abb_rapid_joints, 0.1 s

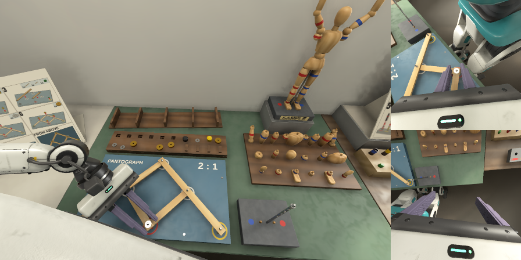R joints 101 85 -70 132 -67 112 -128, 280 -342 300, 0 0 -100, 0 -100 0, 128. L joints 25 84 -64 135 -81 49 -75, 197 172 64, -20 -61 -77, -95 31 0, 28. Torso joints 339. Base. Head 16 50. Camera 144 21 564, 62 18 -76, 28 -96 0
T_ROB_R: MoveAbsJ [101.0,84.5,-69.8,131.9,-67.2,111.9,-128.0], vmax, fine, tool0;
T_ROB_R: g_MoveTo 128.0;
T_ROB_L: MoveAbsJ [25.3,84.2,-63.6,135.2,-80.9,49.3,-74.7], vmax, fine, tool0;
T_ROB_L: g_MoveTo 28.5;
Set_torso [339.1];
Set_base [0.0,0.0,0.0];
Set_head [16.1,49.8];

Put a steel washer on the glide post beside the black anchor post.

T_ROB_L: MoveAbsJ [25.5,84.4,-63.4,135.5,-80.6,49.5,-74.5], vmax, fine, tool0;
Set_base [-0.1,0.0,0.0];
